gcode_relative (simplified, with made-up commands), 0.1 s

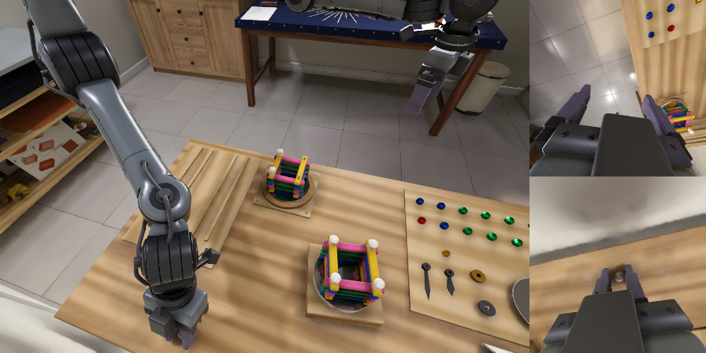R 529 -427 19, 16 -34 -93, -91 -42 0, 28. L 594 270 220, 0 0 -100, 0 -100 0, 94. Base. Camera 705 -351 556, -48 44 -76, 70 71 -3

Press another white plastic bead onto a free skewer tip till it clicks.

T1 G91 G1 X0.0 Y0.0 Z0.0 A0.0 B0.0 C0.0 S0.0
